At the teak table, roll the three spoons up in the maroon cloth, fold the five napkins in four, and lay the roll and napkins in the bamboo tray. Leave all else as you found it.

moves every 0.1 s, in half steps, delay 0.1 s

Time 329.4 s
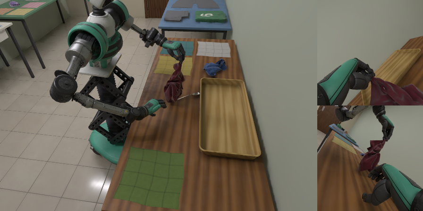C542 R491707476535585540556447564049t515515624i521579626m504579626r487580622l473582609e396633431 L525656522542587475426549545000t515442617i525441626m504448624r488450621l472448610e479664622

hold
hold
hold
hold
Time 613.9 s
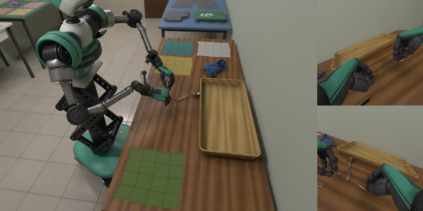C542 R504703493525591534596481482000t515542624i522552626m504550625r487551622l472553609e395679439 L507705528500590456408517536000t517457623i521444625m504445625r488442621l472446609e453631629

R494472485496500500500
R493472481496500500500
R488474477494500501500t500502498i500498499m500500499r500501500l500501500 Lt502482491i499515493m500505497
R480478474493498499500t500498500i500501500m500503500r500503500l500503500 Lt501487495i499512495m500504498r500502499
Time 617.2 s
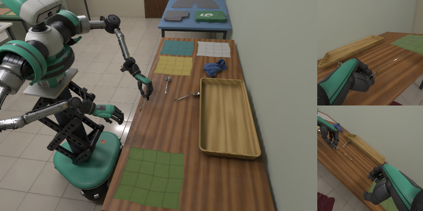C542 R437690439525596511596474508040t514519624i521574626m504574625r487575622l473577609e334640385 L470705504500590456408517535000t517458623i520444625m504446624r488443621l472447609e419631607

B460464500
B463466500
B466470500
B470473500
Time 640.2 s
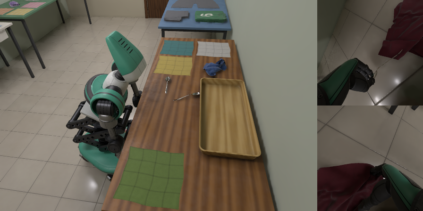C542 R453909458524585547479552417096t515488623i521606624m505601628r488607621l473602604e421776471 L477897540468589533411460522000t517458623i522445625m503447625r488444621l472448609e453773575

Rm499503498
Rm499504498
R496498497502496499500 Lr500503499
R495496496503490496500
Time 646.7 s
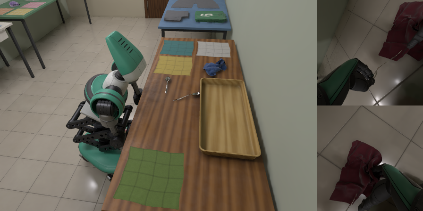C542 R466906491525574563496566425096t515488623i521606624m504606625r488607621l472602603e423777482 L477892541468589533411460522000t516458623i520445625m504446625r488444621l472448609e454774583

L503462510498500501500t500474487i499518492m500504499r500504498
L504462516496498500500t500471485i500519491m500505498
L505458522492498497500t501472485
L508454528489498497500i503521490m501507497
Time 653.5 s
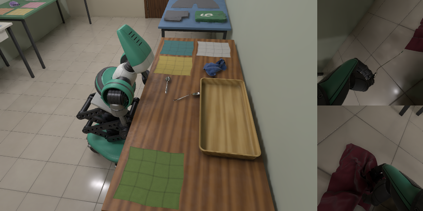C542 R465911489519590540487543411051t515514624i521579625m504582625r487581621l473583611e438776500 L493870575473595517409469526000t515458624i520445625m504446625r487442621l472448609e469767642

R498498496t500504500m500495500r500495500l499509499
R500498496498500501500t500504500i500496500m500495500r500495500l500509499
R497500495t500503500i500496500m500495500r500495500
R495500496496500502500t500506500i500496500m500495500r500495500
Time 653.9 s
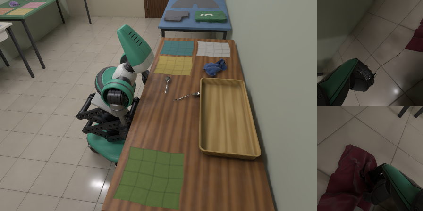C542 R464911488519590538487541410041t515518624i521574625m504576625r487575621l472590609e437776500 L493870575473595517409469526000t515458623i520445625m504446625r487443621l472448609e469767642

Rt500503500i500496500m500495500r500495500
R498498496497500499500t500503500i500496500m500495500r500495500
Rt500503500m500495500
hold
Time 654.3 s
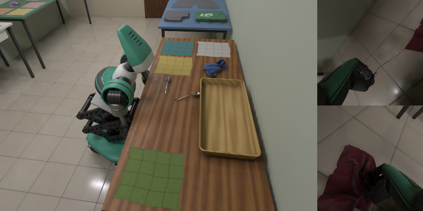C542 R464911487519591536486539409032t515522624i520569625m504570625r487569621l472590609e437776500 L493870575473595517409469526000t515458623i520445625m504446625r487443621l472448609e469767642

R500500500t500503500
Rt500503500i501497500m500497500r500498500
R499500498t500503500 Lt503479491m500503499
Rt500503500
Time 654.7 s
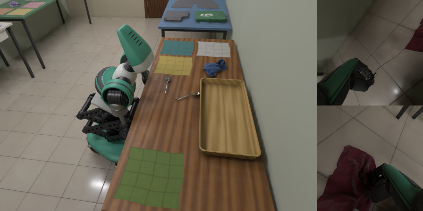C542 R464911487519591536486539409025t515526624i521566625m504566625r487567621l472590609e438776500 L493870575473595517409469526000t515458623i520445625m504446625r487443621l472448609e469767642

Rt500506499i500498500m500498500r500495500
Rt501516495i499492498m500495498r500494500l500499500
Rt502523492i499488496m500493497
Rt502522492i499488496m500493498r500496500l500499500
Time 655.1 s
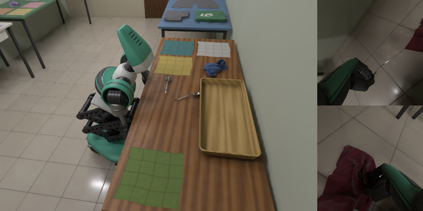C542 R463911487519591536486539409014t516533623i521562625m505563625r487562621l472590609e438776500 L493870575473595517409469526000t516458624i520445625m504446625r487443621l472448609e469767642

Rt501513495l500498501
R499500498t501511496i500492498m500497500r500497500
Rt501511495i500491497m500497499r500497500
R498498496t502512495i500489497m500496499r500497500l501501500
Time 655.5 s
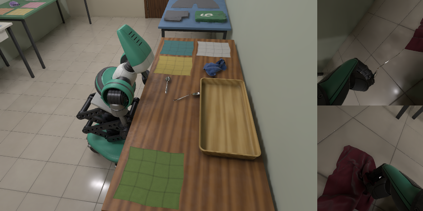C542 R463911487519591536486539409000t516545620i521557623m505556623r487558621l472588610e438776500 L493870575473595517409469526000t516458624i520445625m504446625r487443621l472448609e469767642

R499498498t502513494i499489496m500496499
R499500498r500498500
R499500498t502514494i499488496m500496499r500498500
Rt502514494
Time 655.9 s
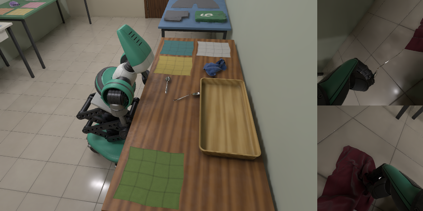C542 R463911486519591536486539409000t516545620i521557624m504554623r488555622l473588610e437776500 L493870575473595517409469526000t516458624i520445625m504446625r487443621l472448609e469767642

Rr500498500
Rt502515493i499486495m500496499r500498500
hold
Rt502516493
R499500498m500496498r500499500
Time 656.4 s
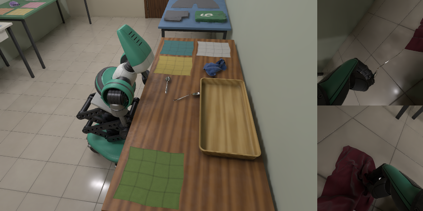C542 R463911486519591536486539409000t516545621i521557625m504553624r488553622l472587610e438776499 L493870575473595517409469526000t516458624i520445625m504446625r487443621l472448609e469767642

Ri499486494r500499500
Rt502517492i499485494m501495498r500498500
hold
hold
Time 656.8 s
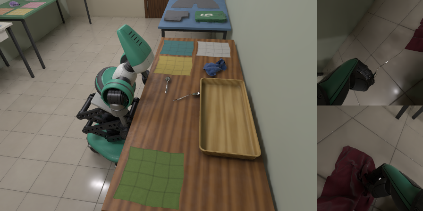C542 R463911486519591536486539409000t517545621i522557625m504552624r488551622l473587610e438776499 L493870575473595517409469526000t516458624i520445625m504446625r487443621l472448609e469767642

hold
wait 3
R503496501
R502492499498500501500 Lt504479490r500502499
R501486497e444504522
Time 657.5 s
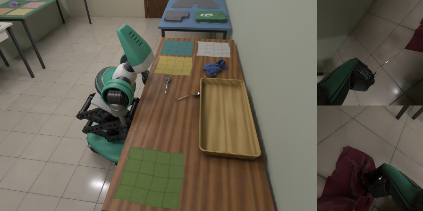C542 R463911486519591536486539409000t517545621i522557625m505552624r488551622l473587610e437776499 L493870575473595517409469526000t516458624i520445625m504446625r487443621l472448609e469767642

R501478497498498501500e439500525
R501472497501496502500e437498517
R503468501501494502500e441494508
R504468498e447494503
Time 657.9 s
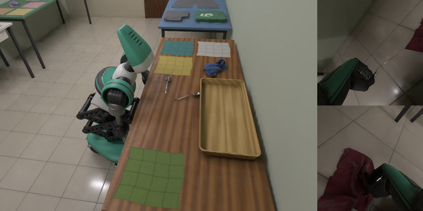C542 R463906485517592536487539409000t517545621i522557625m505552624r488550622l473587610e425777503 L493870575473595517409469526000t516457623i520444626m504446625r487443621l472448609e469767642

R504468500500494500500e453494497
R506466499500492500500e455492487
R506464499498490501500e457490478
R508458498498486501500e456490471
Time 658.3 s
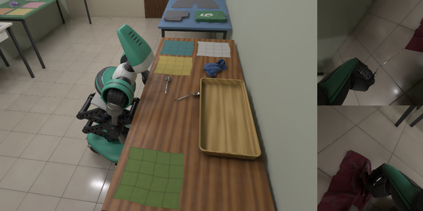C542 R464899485514592537491538408000t517545621i522557625m505552624r488550622l473587610e415775503 L493870575473595517409469526000t516457623i520444626m504446625r487443621l472448609e469767642

R512454501496482502500e457488466
R513450500496480502500e461486460
R514448502494478501500e468484456
R516448501494478501500e472484463
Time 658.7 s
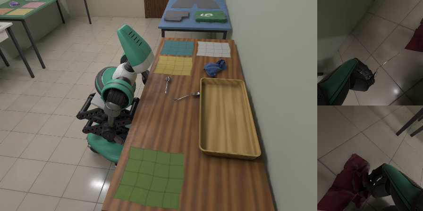C542 R467890485509593536502536407000t517545621i522557625m505552624r488550622l473587610e407773496 L493870575473595517409469526000t516457623i520444626m504446625r487443621l472448609e469767642

R514452502494478501500
R512458501496480502500
R512464501496482502500
R509472500498488501500
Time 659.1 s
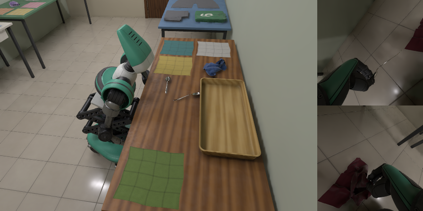C542 R469881486502594533516532407000t517545621i522557625m505552624r488550622l473587610e402770490 L493870575473595517409469526000t516457623i520444626m504446625r487443621l472448609e469767642

R506482499497492499500 Lt502479490m500504498r501501500
hold
R501498502500498500500
hold
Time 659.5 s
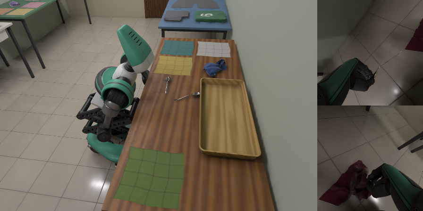C542 R470878486501595531521531407000t517545621i522557625m505552624r488550622l473587610e400769489 L493870575473595517409469526000t516457623i520444626m504446625r488442622l472448609e469767642

hold
hold
hold
hold
R502498499
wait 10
B495497500
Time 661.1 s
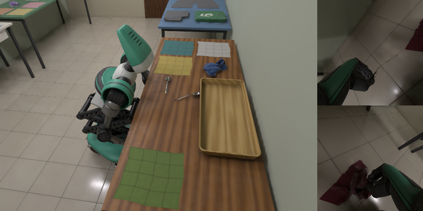C542 R470877486501595532521531407000t517545621i522557625m505552624r488550622l473587610e400769489 L493870575473595517409469526000t516457623i520444626m504446625r488442622l472448609e469767642

B486492500
B474486500
B464480500
B455475501
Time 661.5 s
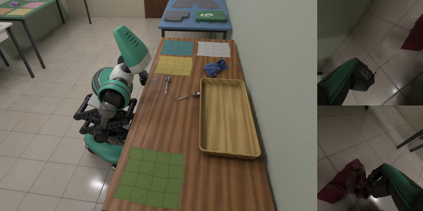C542 R463877483500595532521531407000t517545621i522557625m505552624r488550622l473587610e395769487 L485870573472595517409468526000t516457623i520444626m504446625r488442622l472448609e463767640

B448471501
B443469500
B439467500
B438466501
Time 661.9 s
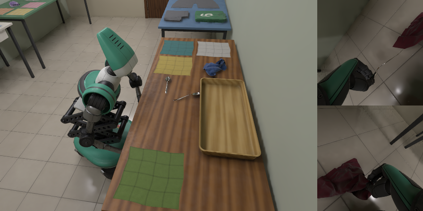C542 R440877475500595532521531407000t517545621i522557625m505552624r488550622l473587610e373769479 L463870564473595517409469526000t516457623i520444626m504446625r488442622l472448609e442767632

R500500500 B438466501
B442467500
B447470500
B454474500
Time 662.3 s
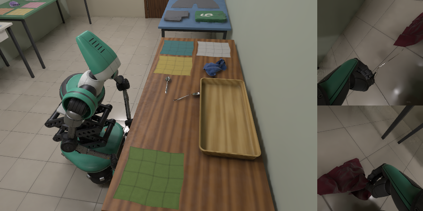C542 R415877466501595532521531407000t517545621i522557625m505552624r488550622l473587610e347769469 L437870555473595517409469526000t516457623i520444626m504446625r488442622l472448609e415767623

B462480500
B472485500
B484491501
hold
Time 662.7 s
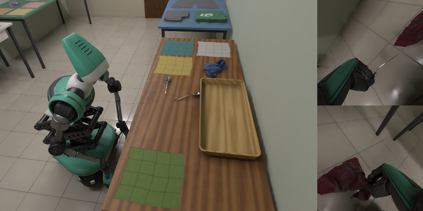C542 R400877460501595532521531407000t517545621i522557625m505552624r488550622l473587610e330769463 L422870550473595517408469526000t516457623i520444626m504446625r488442622l472448609e398767616

hold
hold
hold
hold
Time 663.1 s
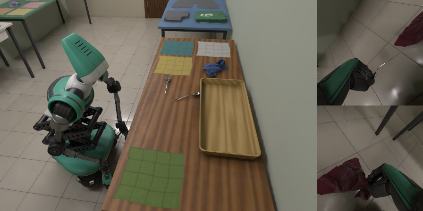C542 R399878460500595532521531407000t517545621i522557625m505552624r488550622l473587610e329769463 L421870549472595517409469526000t516457623i520444626m504446625r488442622l472448609e397767616

hold
hold
hold
L500498500
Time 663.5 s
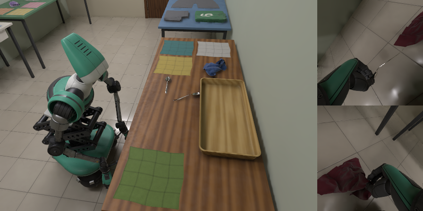C542 R399878460500595532521531407000t517545621i522557625m505552624r488550622l473587610e329769463 L421870549472595517409469526000t516457623i520444626m504446625r488442622l472448609e397767616

R502494499 L502494499e493496499
R504486500e498490517 L504484500e481490499
R506474499499500498500e497480529 L504474500499500498500e470480495
R503466501e498470530 L503466501e469470492
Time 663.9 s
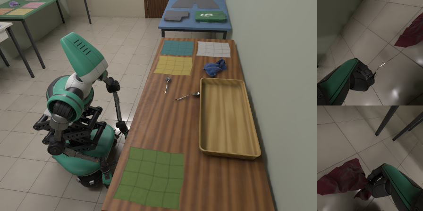C542 R400876460501595532521531407000t517545621i522557625m505552624r488550622l473587610e329768463 L422868549473595517409469526000t516457623i520444626m504446625r488442622l472448609e395766616

R502458499499500498500e500458525 L503458501e468458487
R502452499e500452525 L502450499e468450487
R504444500e500450525 L502444499499500498500e467448488
R503444501e498450522 L500444500e470448491
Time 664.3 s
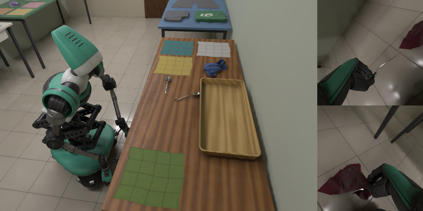C542 R401867460502595531522530407000t517545621i522557625m505552624r488550622l473587610e328761469 L423859549473595517408470526000t516457623i520444626m504446625r488442622l472448609e389758614

R500446500e499450519 L500448500e474448489
R498452501500500500500e501450515 L500452500e479448486
R500454500e503450514 L500454500e480448483
R500456500e505450513 L500454500e481448485
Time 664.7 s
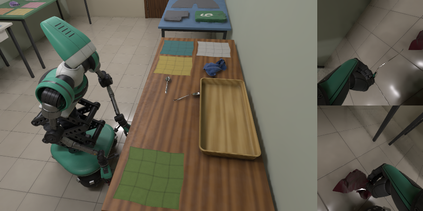C542 R401856460502595531522530407000t517545621i522557625m505552624r488550622l473587610e328751473 L423849549474595517408470526000t516457623i520444626m504446625r488442622l472448609e384748612

R500458500e506452512 L498458501e483448484
R500456500e506450511 L498456501e483448484
R498456501e506450511 L500456500t503480491i500515494r499501500e484448483
R498452501e505450509 L500452500e485448485
